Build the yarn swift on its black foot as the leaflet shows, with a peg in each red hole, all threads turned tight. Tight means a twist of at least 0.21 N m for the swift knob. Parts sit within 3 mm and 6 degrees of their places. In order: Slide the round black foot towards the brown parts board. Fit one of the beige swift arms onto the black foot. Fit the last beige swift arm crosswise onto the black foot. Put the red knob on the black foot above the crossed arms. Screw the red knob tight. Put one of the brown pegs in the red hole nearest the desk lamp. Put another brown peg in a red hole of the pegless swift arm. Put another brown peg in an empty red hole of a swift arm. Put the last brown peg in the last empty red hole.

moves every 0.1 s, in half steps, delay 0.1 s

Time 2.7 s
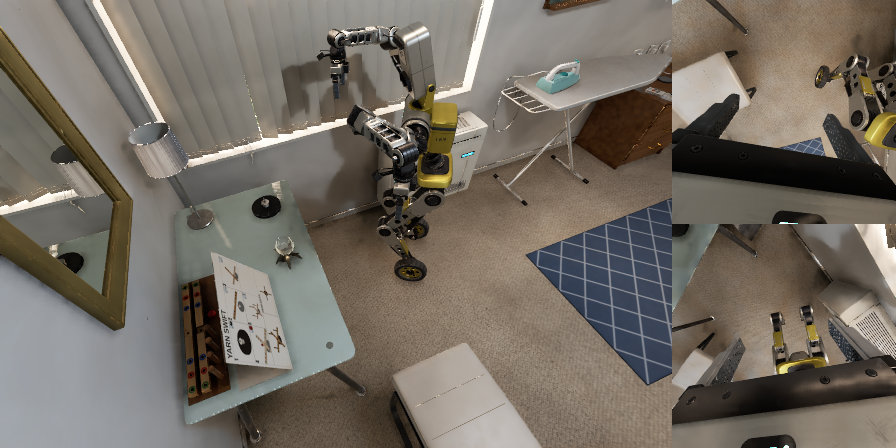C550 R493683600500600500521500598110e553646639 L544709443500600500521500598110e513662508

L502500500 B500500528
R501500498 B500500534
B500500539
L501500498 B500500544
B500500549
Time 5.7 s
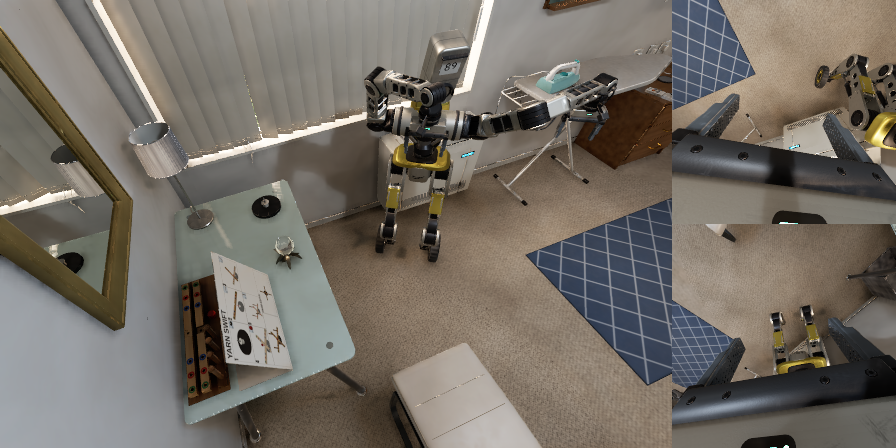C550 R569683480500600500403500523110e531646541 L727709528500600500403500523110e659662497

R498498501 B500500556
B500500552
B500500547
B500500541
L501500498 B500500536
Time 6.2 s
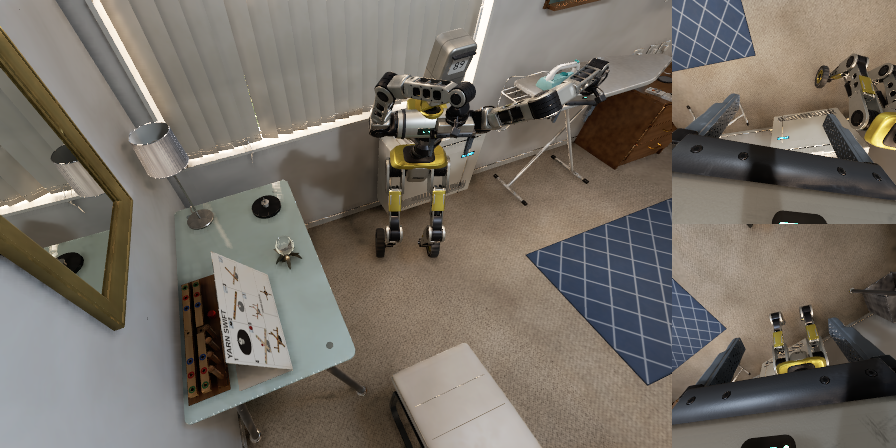C550 R588683478500600500400500503110e540646529 L734709556500600500400500503110e675662513

B500500531
B500500526
B500500520
B500500514
R498502499 L499500497 B500500508
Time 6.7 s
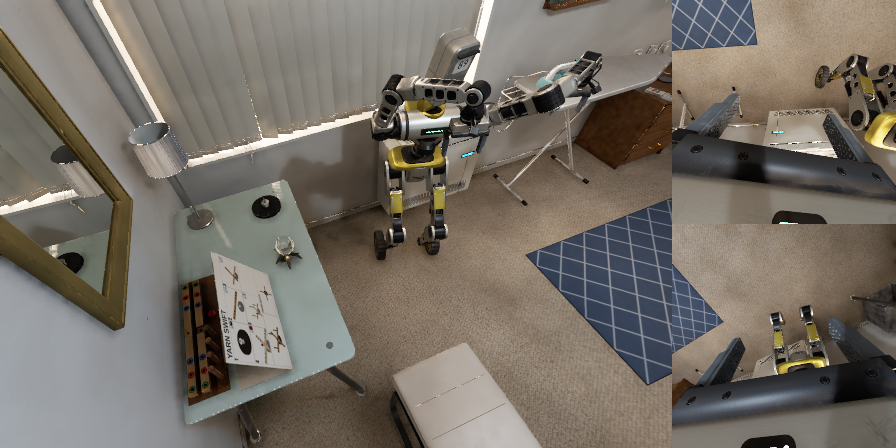C550 R599683478500600500400500493110e545646524 L736709570500600500400500493110e682662522

hold
R498500499 B504500495
B511500487
B518500479
B525499471
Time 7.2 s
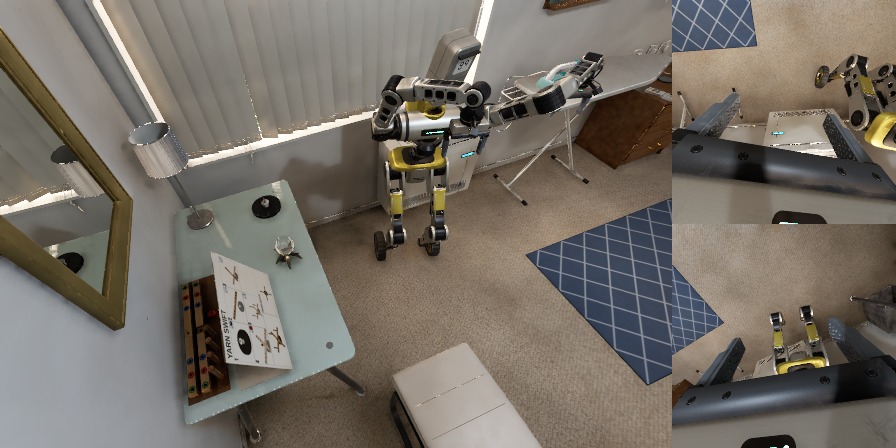C550 R598683476500600500400500494110e545646522 L736709567500600499400500494110e681662520

L499498497 B531499464
B537499457
B542498451
R498500499 B547497444
L499500497 B552497438
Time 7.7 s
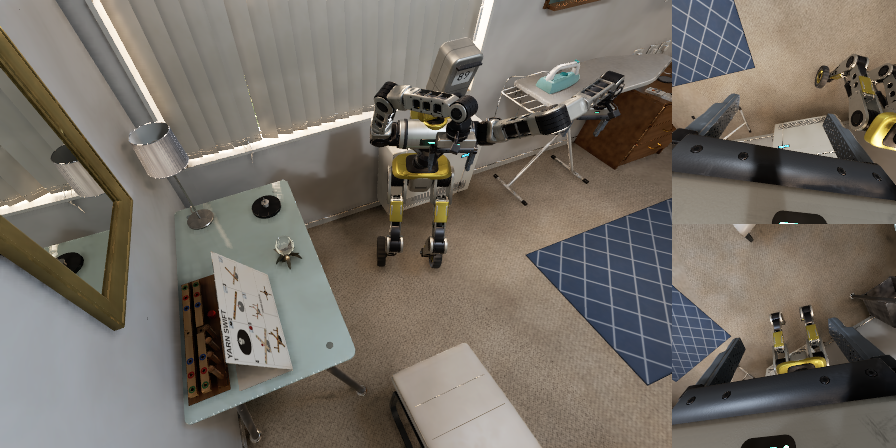C550 R583683458500600500400500509110e537646511 L733708528500600500400500508110e672662489

B556497433
B560496430
B563496426
L496498499 B565495422
B567495420
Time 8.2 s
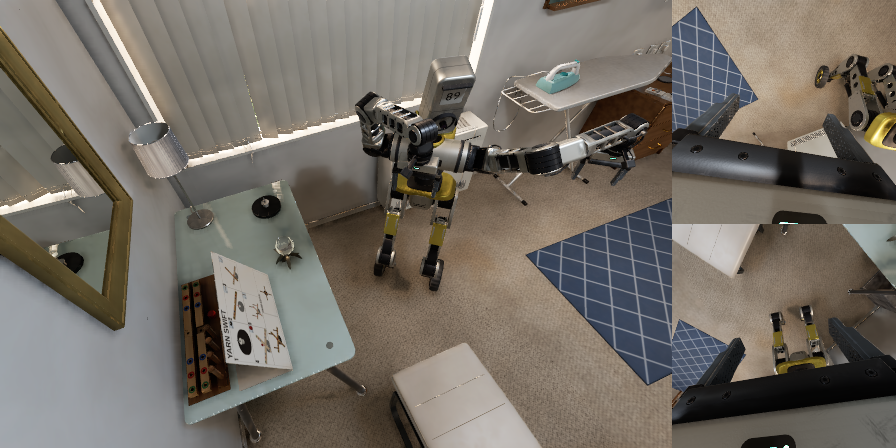C550 R546683431500600500407500537110e520646496 L710709454500600500407500537110e645662440

B569495419
R498500500 B569495418
B569494417
R498500502 B569494418
B567495420
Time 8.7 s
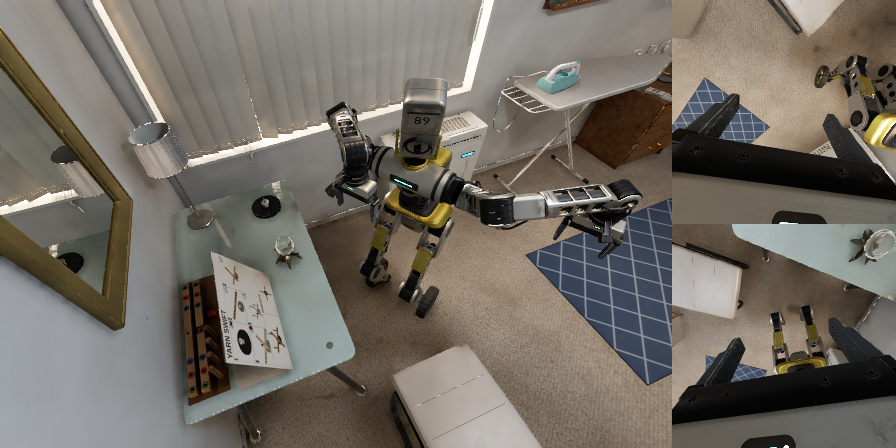C550 R500683414500600500423500564110e496646485 L662709386500600500423500564110e597662393

L500500500 B565496423
B562496426
B559496430
B556496434
B552497439
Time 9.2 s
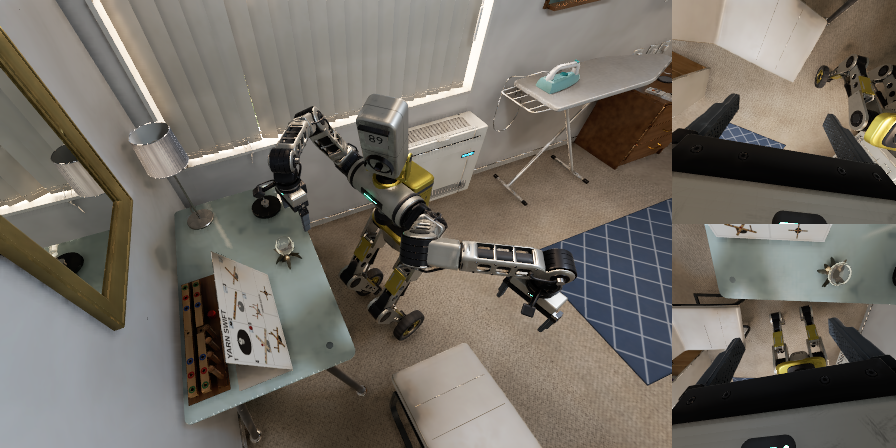C550 R455683413500600500444500583110e470646482 L603709340500600500444500583110e541662365

B546498445
B541499451
L504500502 B535499458
R502500499 B530499465
B523499472
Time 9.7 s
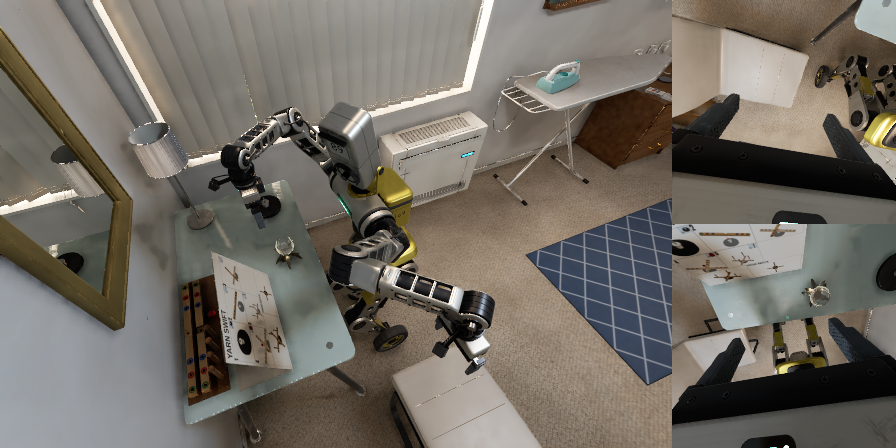C550 R426683418500600500461500592110e453646483 L557709319500600500461500592110e498662355

L504500502 B517500480
B510500488
hold
L503500500
hold
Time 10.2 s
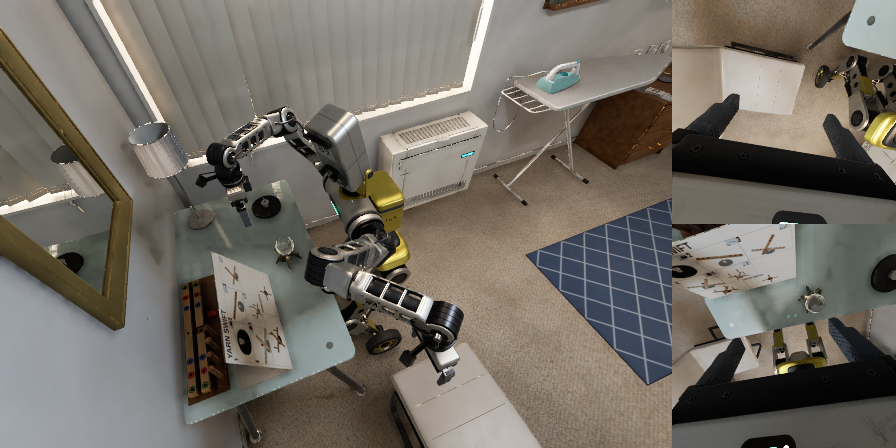C550 R418683421500600500466500594110e447646485 L544709315500600500466500594110e484662353

hold
hold
hold
hold
R494522525500506500460e484500535
R488546554500512500460e474500570
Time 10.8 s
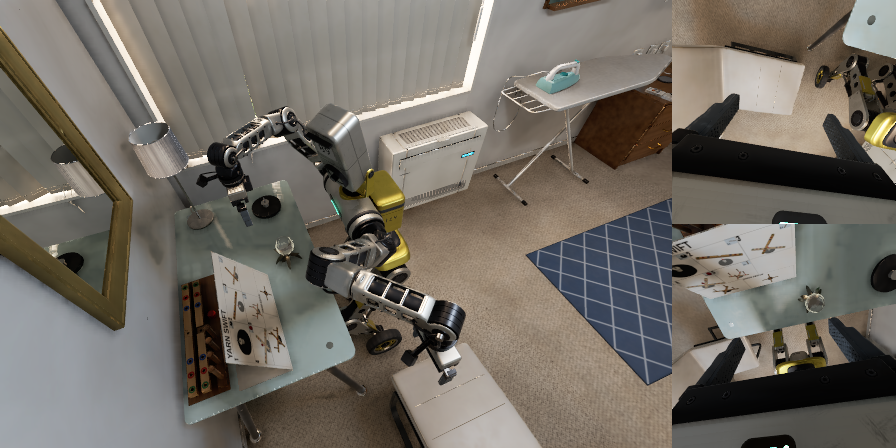C550 R418683421500600500466500594110e447646485 L545709315500600500466500594110e484662353

R482560573500516500460e466508589
R480566580500518500489e460518594
R480568580500520500500e465524593
R480568580500520500500e469530589
R479568582500518500500e473536584
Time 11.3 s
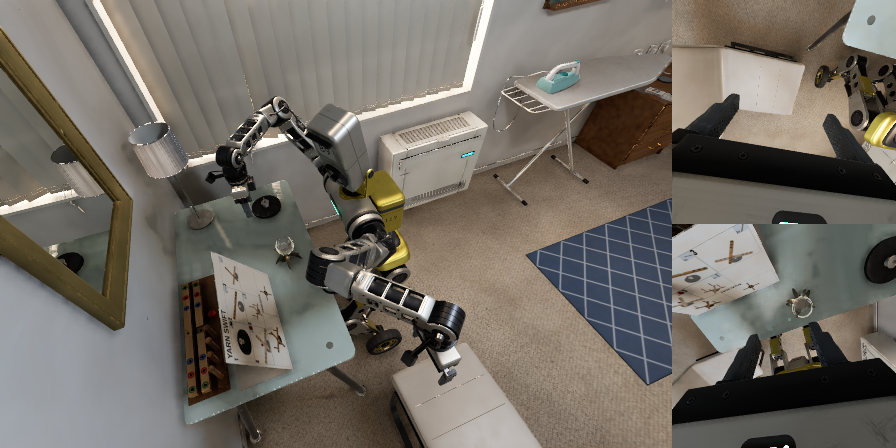C550 R414699440500600500480500598064e438649508 L545709315500600500466500594110e484662353

R480570583500518500500e475544583
R482570582501520499500e478548580
R480568580501520499500e486548578
R479568582500518500500e489558578
R482568582500518500500e493564576
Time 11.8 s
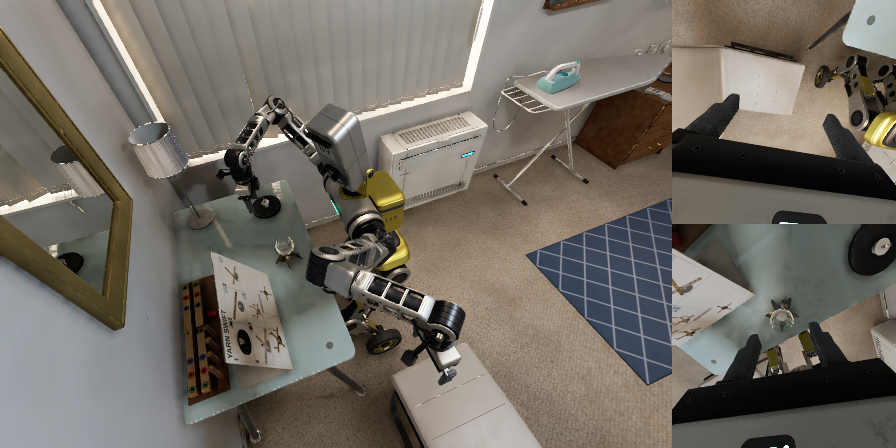C550 R408718462500600500499500600064e432661530 L545708315500600500466500594110e484662353

R482570582500518500500e498570572
R480570580500518500500e502578571
R479568582501520499500e508582568
R480568583503520500500e515586564
R482568582501518501500e526576558
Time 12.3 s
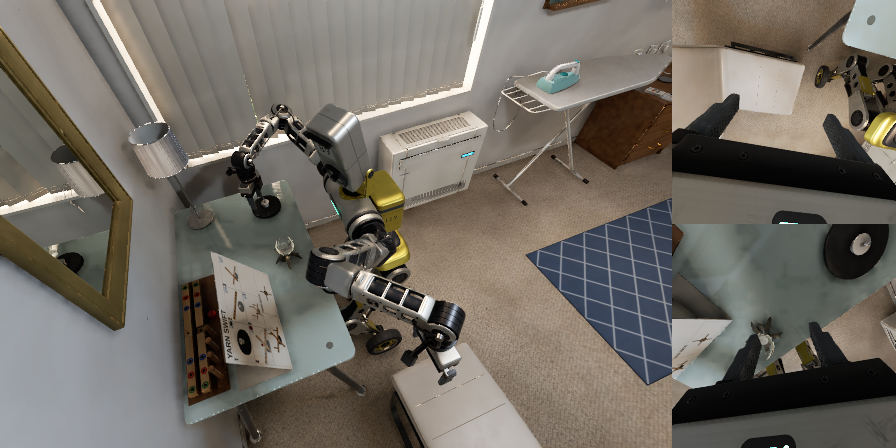C550 R403738485500600499516501599064e432681551 L545708315500600500466500594110e484662353

R480568580500518500500e533568551
R480568580500520500500e538566547
R479570582501520501500
R479570582501518501500
R480568580500518500500
